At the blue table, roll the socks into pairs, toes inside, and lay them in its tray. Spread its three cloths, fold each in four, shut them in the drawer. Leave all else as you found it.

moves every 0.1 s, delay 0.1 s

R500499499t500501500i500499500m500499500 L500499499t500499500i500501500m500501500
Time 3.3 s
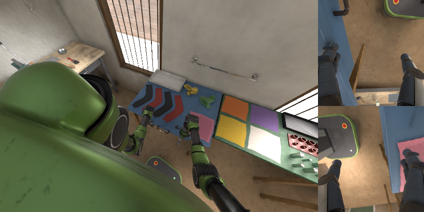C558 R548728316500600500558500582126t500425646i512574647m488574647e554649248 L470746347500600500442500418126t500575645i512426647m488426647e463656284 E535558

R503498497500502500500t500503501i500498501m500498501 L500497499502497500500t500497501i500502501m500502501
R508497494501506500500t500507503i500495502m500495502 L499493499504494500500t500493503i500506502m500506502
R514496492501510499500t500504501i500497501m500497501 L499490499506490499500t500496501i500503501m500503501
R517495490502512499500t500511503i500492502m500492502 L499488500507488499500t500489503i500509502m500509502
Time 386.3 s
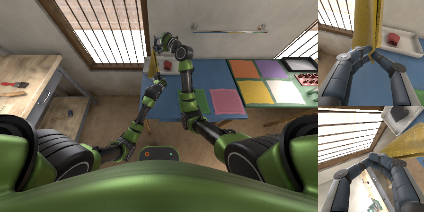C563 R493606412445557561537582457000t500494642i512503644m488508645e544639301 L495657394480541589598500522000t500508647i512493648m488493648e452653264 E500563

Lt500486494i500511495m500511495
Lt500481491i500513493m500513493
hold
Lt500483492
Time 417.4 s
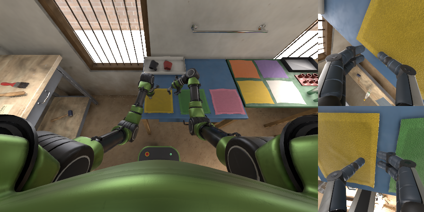C563 R530688377482598500597518513026t500478646i512521647m488521647e556644292 L476691381477587544541549423027t500522645i512479647m488479647e457646286 E500563

R494502520502485494500 L499500519489488492500
R494502519502485494500 L499500517489488491500
R495503518502485494500 L499500516490489490500
R495503516502485494500 L500500514490489490500
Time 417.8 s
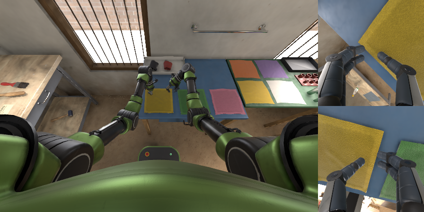C563 R528690385489599499595511531026t500478646i512521647m488521647e554637302 L476692388480594528556534425027t500522645i512479647m488479647e458639299 E500563

R496503514502486495500 L499500512491490491500
R495503512502487495500 L499500511491490492500
R495503511501488495500 L499500509492490492500
R496503510501488495500 L500500508492491492500
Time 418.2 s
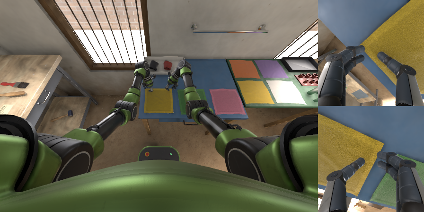C563 R527691390495600500588504547026t500478646i512521647m488521647e552630311 L476693392488598515568519430027t500522645i512479647m488479647e457631309 E500563

R497503508501489496500 L499500505492491493500
R497504506502489496500 L500500504493492494500
R497503504502491496500 L499499502494493494500
R498501502501494497500 L499499501496495496500
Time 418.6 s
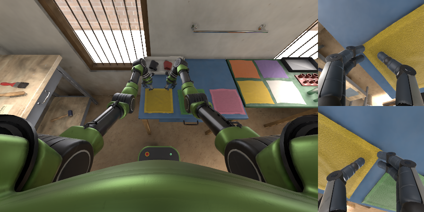C563 R526693393500600501581499558026t500478646i512521647m488521647e549624317 L476693394494600504577507436027t500522645i512479647m488479647e455624317 E500563

R499500500
R499499499500499500500
hold
hold
hold
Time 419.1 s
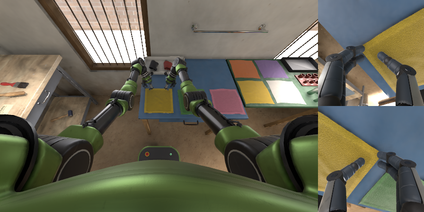C563 R525693394502600501579498561026t500478646i512521647m488521647e548621319 L476693394497600501579503439027t500522645i512479647m488479647e454621319 E500563

hold
L500499498
L501498497
hold
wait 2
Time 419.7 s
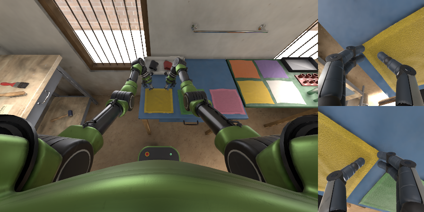C563 R525693394502600501579498561026t500478646i512521647m488521647e548621319 L477693394497600501579503438027t500522645i512479647m488479647e454621319 E500563

L500499499
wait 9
R501503498 L499503498
R501508497 L499508497
R500512496 L499512497
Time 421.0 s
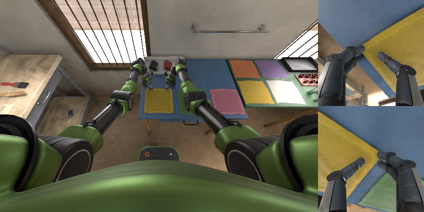C563 R525694394502600501579498561026t500478646i512521647m488521647e548621319 L476694394497600501579503438027t500522645i512479647m488479647e454621319 E500563

R500514495 L499514497
R500513495 L499513497
R500512495 L499512496
R500507496 L499507497
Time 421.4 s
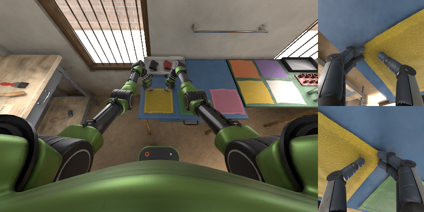C563 R525699393502600501579498561026t500478646i512521647m488521647e548621319 L476699394497600501579503438027t500522645i512479647m488479647e454620320 E500563

hold
hold
hold
R499502497 L500502497t500498501i500502500m500502500
R498501496t500504499i500496499m500496499 L501501496t500497499i500504499m500504499
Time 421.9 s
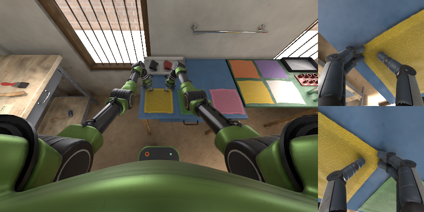C563 R524699391502600502579498561025t500479645i512521647m488521647e547620318 L475699392497600502579503439026t500522645i512479647m488479647e453618319 E500563

Rt500509497i500492498m500492498 L502501496t500492498i500508498m500508498
R497501495t500512496i500490497m500490497 L502502495t500488496i500510497m500510497
R497501496i500491497m500491497 L503501495
R497500496t500507497i500494498m500494498 L503500495t500492497i500506498m500507498
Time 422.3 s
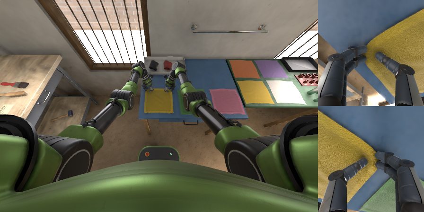C563 R525700392502600501579498561012t500486643i512515645m488515645e547622319 L477700393497600501579503438014t500516643i512485645m488485645e454621320 E500563

R497499496t500505498i500496499m500496499 L503500496t500495498i500505499m500505499
R498499496t500504499i500497500m500497500 L503500496t500496499
R497499496i500497500m500497500 L503499496t500497500i500503500m500503500
R497499496t500503500i500497500m500497500 L503499496t500497500i500502500m500503500
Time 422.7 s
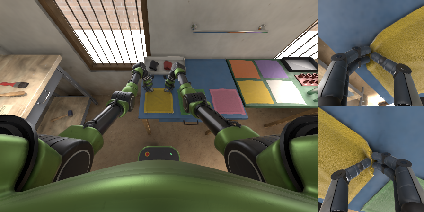C563 R523700391502600501579498561000t500492641i512510644m488510643e547623317 L478700392497600501579503438000t500508641i512492643m488492643e455622319 E500563

R497499496i500496499m500496499 L503499496i500503500
R498500496t500504499i500496499 L503500496t500497500i500503500m500504500
R498500497i500495499m500496499 Li500503500m500504499
Rt500504499m500496499 Lt500496499i500503499
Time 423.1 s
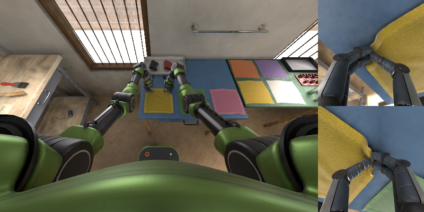C563 R522700390502600501579498561000t500493641i512509644m488509644e546624316 L479700391497600501579503438000t500506641i512494643m488493644e455623318 E500563

Li500503499m500505498
Rt500504499m500495499 L500500498i500503499
Rt500505498i500495498
Lt500496499
Ri500494498m500495498
Li500503499m500506498
hold
R500499498 Lt500496498i500504499
R501497498501499499500 L499497498501501501500
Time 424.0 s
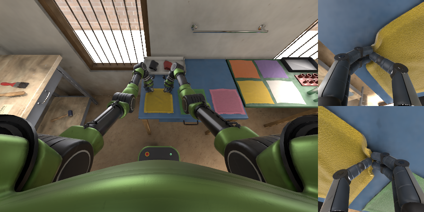C563 R522700390502600501579498561000t500494642i512508645m488508645e546624316 L479700391497600501579503438000t500505642i512495644m488493645e455623318 E500563

R501495497502498498500m500495498 L499495497502502502500
R501492497503497496500t500505498 L500492496503504503500t500495498m500506498
R501490496504496496500 L500490496504504504500
R501489496504496495500t500505498 L500489495504504505500i500504499
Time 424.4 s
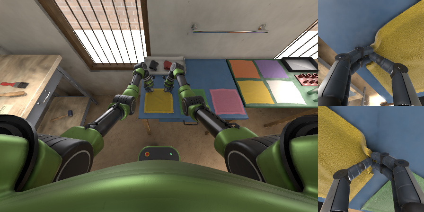C563 R523698389505600504577494563000t500494642i512508645m488506644e546626314 L479698390495600504577506436000t500504642i512496644m488495644e455625315 E500563

R501489496504496495500m500496499 L500489496504504505500m500504499
R501490497504496496500 L500490496504504505500
R501491498503497496500i500494498 L500491497503503504500t500495498m500505498
Rt500505499 L500494497t500503504i500500502m500501502
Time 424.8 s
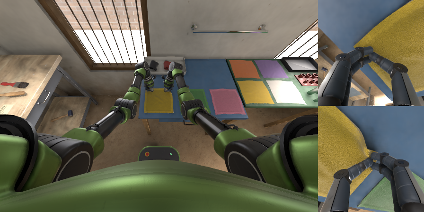C563 R523695389510599509574487566000t500495641i512508645m488505644e545630311 L479695390489599509573514433000t500504642i512496644m488496644e457629312 E500563

R500497498m500497499 L500497498501501501500m500500502
Lt500501503
Rt500505498i500493498m500496499 Lt500498499i500502499m500502499
Ri500492497 Lt500492496i500506497m500507497
Rt500506497m500495498 Lt500491496i500508497m500508497
Lt500499500i500502500m500502500
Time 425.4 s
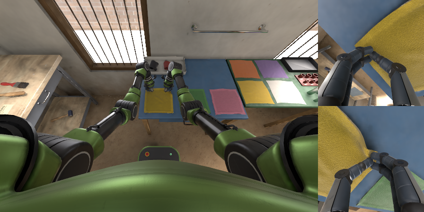C563 R523694389512599510573485567000t500496642i512507646m488504645e545630310 L479694389488599511572516432000t500504644i512496646m488497646e457630310 E500563

Rt500506498
Rt500503499i500495498m500498499 Lt500501500i500499500m500500499
R500499500499500501500t500496502i500501500m500504501 L499499500499500499500t500502500i500498500m500498500
Rt500491503i500505501m500508502 L499499501499499498500t500508500i500492500m500492500
R501499501499501502500t500490503 L498499501498499498500t500504500i500496500m500495500
R501500500498501502500t500490502i500508501m500508501 L499500501498499498500t500509500i500490500m500490500
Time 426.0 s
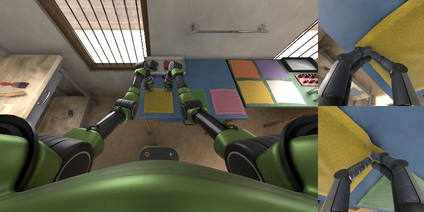C563 R523694389511599509573486567001t500491644i512509646m488509646e545630310 L479694390489599509572514433000t500509645i512493646m488493646e457630311 E500563

R501500501498501502500t500495501i500504501m500504501 L498500501498500498500t500503500i500496500m500496500
R501500501498501502500t500493500i500507500m500507500 L498500501499499498500t500509500i500491500m500491500
R501500501498501502500t500497500i500503500m500504500 L498499501499499497500t500504500i500496500m500496500
R501499501499501503500t500493500i500507500m500508500 L499499501498499497500t500508500i500491500m500491500
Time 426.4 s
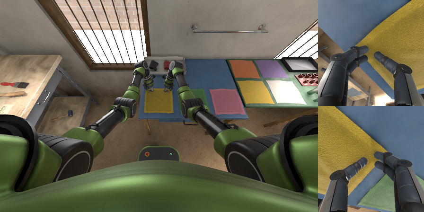C563 R523694390508599506574490566017t500482646i512516647m488516646e545628312 L478694390491599507573511433015t500517645i512485646m488485646e456628313 E500563

R501499501499501503500t500497500i500503500m500503500 L499499501t500504500i500496500m500496500
R501500501498501503500t500493500i500507500m500507500 L499499501498499498500t500507500i500492500m500492500
Rt500498500i500503500m500503500 L498500501498499498500t500504500i500496500m500496500
R501499500498500502500t500494500i500507500m500507500 L498499502498499497500t500507500i500493500m500493500
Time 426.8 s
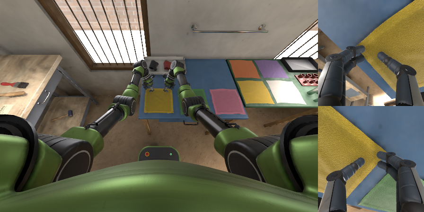C563 R524695390505600504575494566028t500476646i512522647m488522646e546627314 L478695391494600505574507433029t500523645i512478646m488478646e455626315 E500563

R501499500t500498500i500503500m500503500 Lt500504500i500496500m500496500
R501499500499500502500t500494500i500506500m500506500 L499499500499500498500t500505500i500494500m500494500
R501500500499501502500 L499499500499500498500
L499499500
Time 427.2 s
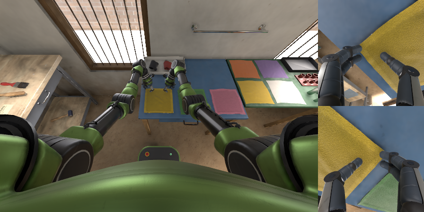C563 R524695391503600503575496566039t500472646i512527647m488527647e547625315 L477695392497600503575504434040t500529645i512472646m488472646e455624317 E500563

Li500499500m500499500
hold
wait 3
L501499499
hold
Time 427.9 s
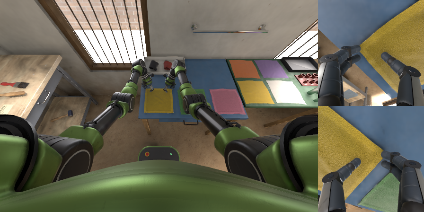C563 R524695391502600502576497565043t500469646i512529647m488530647e547624316 L477695392498600502575503434043t500530645i512470646m488470646e454623318 E500563

hold
hold
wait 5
R500503498 L501504497
R500508498 L501509496
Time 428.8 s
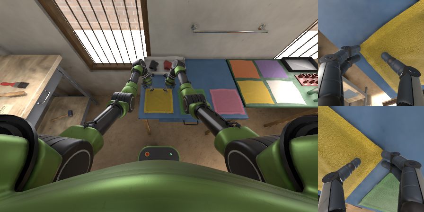C563 R524695391502600502576497565043t500469646i512529647m488530647e547624316 L477695392498600502575503434043t500530645i512470646m488470646e454623318 E500563

R500513497 L502513495500500501500
R500513498500500499500 L501513495
R500509498 L501509496
L500504497
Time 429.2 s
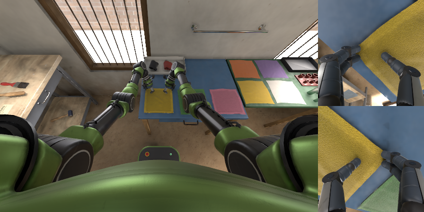C563 R524699391503600502576497565043t500469646i512529647m488530647e547623317 L478699391497600502575503434043t500530645i512470646m488470646e455623318 E500563

Lt500501501
hold
Rt500499500
R500501498t500501500
Rt500506499i500496499m500496499 L500502497t500496499i500504499m500504499
R499501497t500511497i500492498m500492498 L501502497t500490498i500508499m500508499
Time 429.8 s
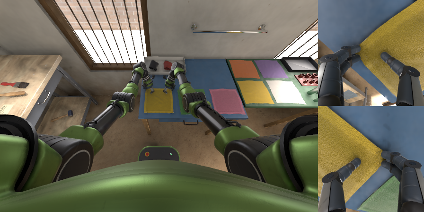C563 R521699392503600502575497566043t500470645i512529647m488530646e544622319 L475699392498600502576503435043t500530645i512470646m488470646e453622319 E500563

R498501496t500514496i500489498m500490498 L502502496t500487497i500510498m500510498
R498501496t500512497i500490498m500491498 Lt500488497i500509498m500509498
R498500496t500509498i500492499m500493499 L501501496t500490498i500508499m500508499
R498499496t500507498i500494499m500494499 L501500496t500492498i500506499m500506499
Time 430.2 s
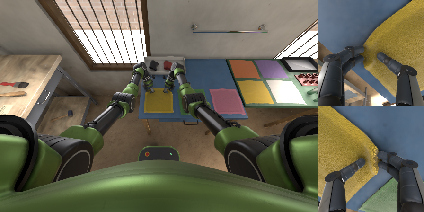C563 R523700390503600502576497565023t500481643i512520645m488521644e546623317 L479700391498600502575503434024t500520643i512479645m488479645e455623318 E500563

R498499496t500506499i500495499m500494500 L502500496t500494499i500505500m500506500
R498499497i500496500 Lt500494499i500505500m500505500
R498499497t500504500i500496500m500496500 L502499497i500505500m500505500
R498499497t500503500i500496500m500497500 L502499497t500496500
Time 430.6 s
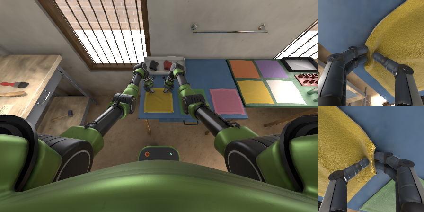C563 R522700389503600502576497565009t500488641i512514644m488514644e546624316 L479700390497600502575503434010t500512641i512485644m488486644e455624317 E500563

Rt500501501i500498500m500499500 Lt500499501m500502500
Rt500498502i500500501m500500501 Lt500501502i500500501m500499501
Rt500497502i500501501m500501501 L500500498t500503502i500499501
Ri500502501m500501501 Lt500503502i500498501m500498501
Rt500497501m500502501 L500500498i500498501m500498501
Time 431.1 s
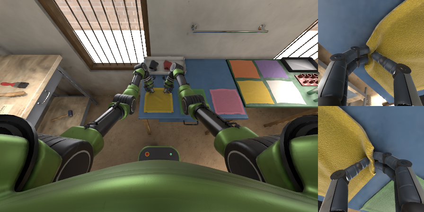C563 R522700389503600502576497565008t500488643i512513645m488513645e546625315 L480700390497600502575503434006t500511643i512488645m488488645e456625316 E500563

Rt500499501i500501501m500501501 Li500499501m500499501
R499500498t500503500i500497500m500498500 L501500498t500498499i500502500m500502500
R498500498t500508497i500494498m500494498 L501501497t500493497i500506498m500506498
R498500497t500509497i500493498m500492498 L502501497t500492497i500507498m500507498
R498500497t500508497i500493498m500493498 L502500496
R498500497 Lt500495498i500505499m500505499
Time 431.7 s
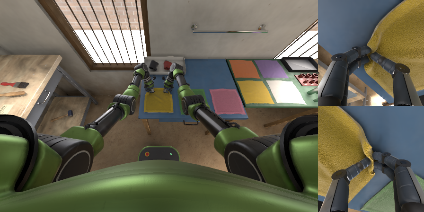C563 R521700389503600502576497565003t500491643i512511645m488511645e546625315 L480700389497600502575504434000t500508642i512491644m488491644e456625316 E500563

R498500497m500494498 L502500496t500495498
Ri500493498
Lt500494498m500505498
hold
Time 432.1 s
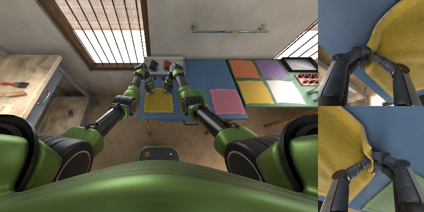C563 R521700388503600502576497565003t500491643i512510645m488510645e545626315 L481700389497600502575504434000t500507642i512491645m488491645e456626315 E500563

R500500498t500508497m500494498 Li500505498
hold
Li500506498m500506498
Rm500493498
R500499498501500501500 L500499499501500499500
R500496497503499503500 L500496498503501497500
R501492496506498506500i500492497 L499492496505502494500
R502488495508497508500 L499488494508503492500
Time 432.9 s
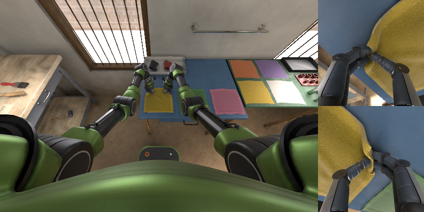C563 R521700388502600503576497565003t500491643i512511645m488510645e546627313 L481700389498600503575503434000t500507643i512491645m488491645e456627314 E500563

R502486494509496509500 L498486493509503491500t500493497
R502485493510496510500t500509496 L498485492510504490500
R502486491510495510500 L498485492510504490500
R501486491511494509500 L499486491511506491500
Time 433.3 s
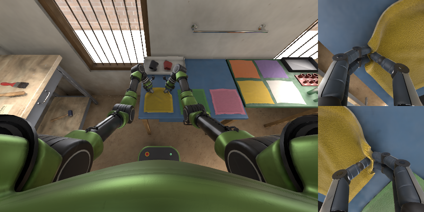C563 R521695387491599513573497568002t500491644i512510645m488510645e549635305 L481695387509599513573503431000t500507643i512491645m488491645e452635305 E500563

R501487490512493507500 L499487490512507493500
R501487488513491506500 L499487489514509494500
R501487487514490505500 L499487487514510495500
R501488486515489505500 L499488486515511495500
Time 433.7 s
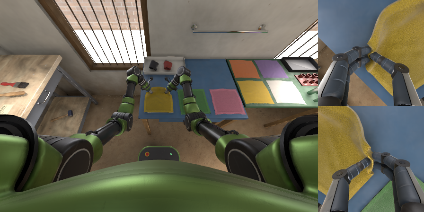C563 R521691384480595526568494573002t500491643i512510645m488510645e552641296 L480691384520595526567506426000t500507643i512491645m488491645e450641296 E500563

R501489485515489504500 L499489485515511496500
R502491484515489504500 L499491484515511496500
R502492484515488503500 L499492484515512497500
R501493485515487500500 L499493485515513500500
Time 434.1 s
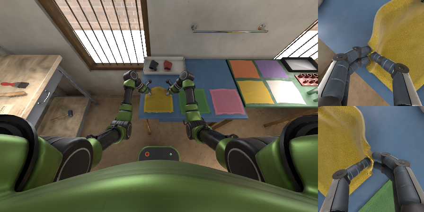C563 R518687381471587539557483580002t500491643i512510645m488510645e552647287 L478687380529587540558517421000t500507642i512491645m488492645e446647287 E500563

R500494485514486497500 L499494485514515503500
R500495485514485495500 L500495485514515505500
R500496485514485495500 L500496485513515505500
R501496486514484495500 L500497485514515505500
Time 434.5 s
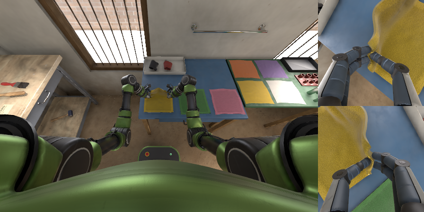C563 R519684376465580548543468584002t500491643i512510645m488509645e552650279 L477684376535580549544532416000t500507642i512491645m488492645e446650278 E500563

R501497485513485494500 L499497485513515506500
R501498485513485493500 L499498485513515507500
R500499485513485493500 L500499486513515507500
R500500486512485492500 L500501485512515508500
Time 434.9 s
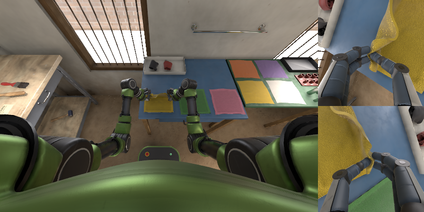C563 R519683371460574554524452584001t500491643i512510645m488509645e553652272 L477683371539574555526548416000t500507642i512491645m488492644e446652271 E500563

R500501486511486491500 L500501485511515509500
R500503486510486490500 L500502486510514510500
R500504486510486489500 L500504486510514511500
R500505486510487489500 L500505486510513511500
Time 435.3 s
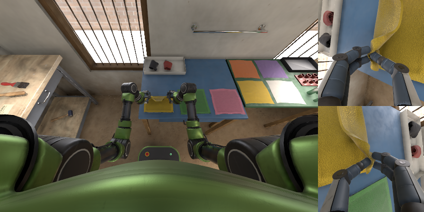C563 R519684367458570557504439579001t500492643i512510645m488509645e553654265 L477684366541571557505561421000t500507642i512491645m488492644e446654264 E500563

R500506485510487490500 L500506485510513510500
R500507485509488490500 L500506485509512509500
R501507485508488491500 L500507485509512509500
R500508485507488491500 L500509485508512509500
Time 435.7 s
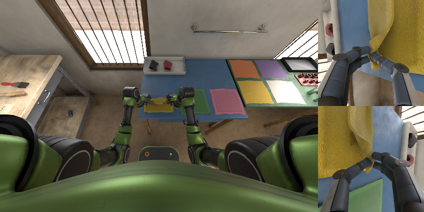C563 R519686362457569559484430570001t500492643i512510645m488509645e553655258 L478686362542569559485569430000t500507642i512491645m488492644e445655258 E500563

R500510485507488491500 L500510485507512509500
R500512484506489492500m500494498 L499512484506511509500
R500513484506489492500 L499512485506511508500
R500513484505490493500 L500513484505510507500
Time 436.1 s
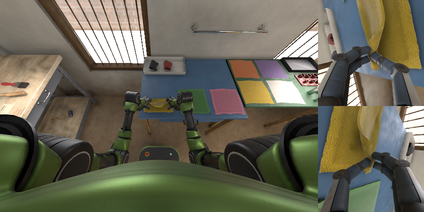C563 R519689357456569558467428561000t500492643i512510645m488509645e554655252 L477689357543568559468573439000t500507642i512491645m488492644e445655251 E500563

R500512486505491494500 L500512486505509506500
R501508490503494496500 L500508490503506504500
L500504495
hold
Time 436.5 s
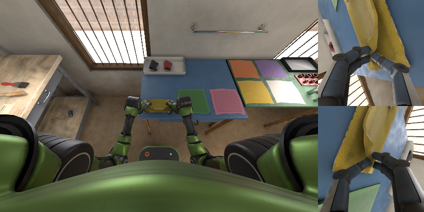C563 R519694352455568557455427552000t500492643i512510645m488509645e555655246 L477694352544568558456573447000t500507642i512491645m488492644e444655245 E500563

hold
hold
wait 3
L500499500
hold
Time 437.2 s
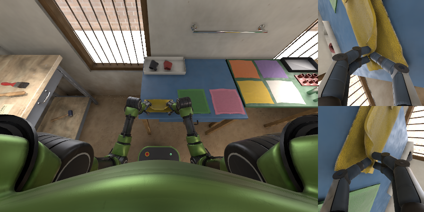C563 R519694352455569557455427552000t500492643i512510645m488509645e555655246 L478694352544569558455573448000t500507642i512491645m488492644e444655245 E500563

hold
hold
R500502500501500499500 L500502500501500501500
R500505501501499499500 L500505501
R500507502 L500507502501501501500
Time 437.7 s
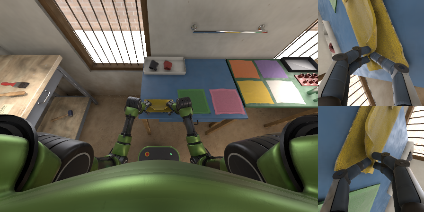C563 R519694352455569557454427551000t500492643i512510645m488509645e555655246 L478695352544569558455573448000t500507642i512491645m488492644e444655245 E500563

R500507502 L500507502
L499505501
R500502500
hold
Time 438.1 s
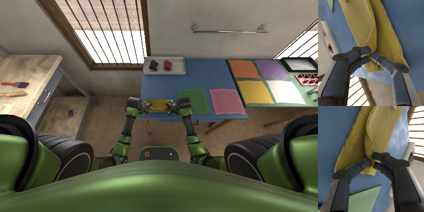C563 R519697353455569557454427551000t500492643i512510645m488509645e555655246 L477697353544569558454573449000t500507642i512491645m488492644e444655246 E500563

hold
hold
hold
R500500500
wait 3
R499498500t500506498i500493498m500495498 L501498500t500495498m500504499
R499498501t500500499i500498500m500500499 L502498501t500501501i500501500m500499501
R498497502t500493502i500505501m500506501 L502497502t500508502i500494501m500493501
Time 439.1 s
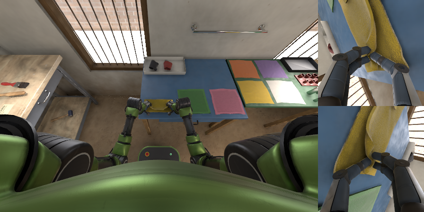C563 R519697353455569557454427551000t500492643i512510646m488509645e555655247 L478697353544568558454573449000t500507643i512491645m488492645e444655246 E500563

R498497501t500491502i500506501m500507501 L502497501t500510503i500493502m500492502
R498496501t500487502i500510500m500511501 L502497501t500514502i500489501m500488501
R498496501t500493501i500505500m500506501 L502496501t500507501i500495501m500494501
R498496501t500493500i500507500m500507500 L502496501t500507500i500493500m500493500
